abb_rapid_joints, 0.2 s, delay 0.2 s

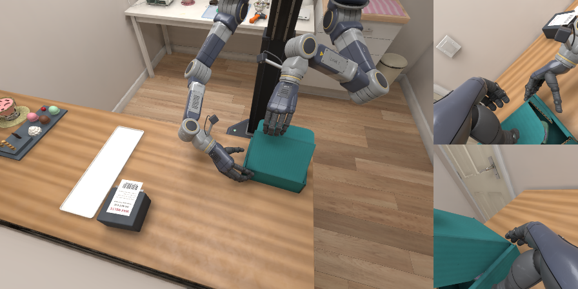R joints 19 57 -51 37 107 -66 -17, 619 -29 65, -39 75 -53, 89 46 0, 94, tips 15 -8 124, 21 101 126, 4 102 125, -12 103 122, -28 101 104. L joints 19 72 -65 98 34 -91 50, 553 26 212, 16 1 -99, -97 18 -16, 47, tips 15 -16 124, 21 -78 125, 4 -78 125, -12 -78 121, -27 -80 109. Torso joints 590. Base. Camera 1022 -19 712, -57 -17 -81, -26 96 -1
T_ROB_R: MoveAbsJ [19.2,56.8,-51.4,37.4,106.6,-65.8,-17.1], vmax, fine, tool0;
T_ROB_R: g_MoveTo 94.5;
T_ROB_R: Set_thumb [15.3,-8.1,124.0];
T_ROB_R: Set_index [20.8,101.2,125.7];
T_ROB_R: Set_middle [4.1,101.6,125.3];
T_ROB_R: Set_ring [-12.1,102.5,122.0];
T_ROB_R: Set_little [-28.1,101.3,103.9];
T_ROB_L: MoveAbsJ [18.6,72.4,-64.5,98.1,33.9,-91.4,50.3], vmax, fine, tool0;
T_ROB_L: g_MoveTo 47.0;
T_ROB_L: Set_thumb [14.5,-15.9,124.4];
T_ROB_L: Set_index [20.7,-78.2,124.9];
T_ROB_L: Set_middle [3.9,-77.8,125.1];
T_ROB_L: Set_ring [-12.5,-78.0,121.5];
T_ROB_L: Set_little [-27.5,-80.3,109.3];
Set_torso [589.9];
Set_base [0.0,0.0,0.0];

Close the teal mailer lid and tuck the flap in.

T_ROB_R: MoveAbsJ [23.9,52.4,-53.3,47.5,102.9,-60.8,-10.6], vmax, fine, tool0;
T_ROB_R: g_MoveTo 94.3;
T_ROB_R: Set_thumb [15.3,-8.0,124.1];
T_ROB_R: Set_index [20.7,101.5,125.8];
T_ROB_R: Set_middle [4.1,101.3,125.3];
T_ROB_R: Set_little [-27.5,101.8,104.2];
T_ROB_L: MoveAbsJ [19.8,71.8,-63.0,94.6,40.7,-89.7,43.8], vmax, fine, tool0;
T_ROB_L: g_MoveTo 47.1;
T_ROB_L: Set_thumb [14.6,-15.7,124.4];
T_ROB_L: Set_index [20.6,-78.6,124.9];
T_ROB_L: Set_middle [3.9,-77.7,125.1];
T_ROB_L: Set_little [-27.2,-80.8,109.3];
Set_base [0.1,-0.3,0.0];
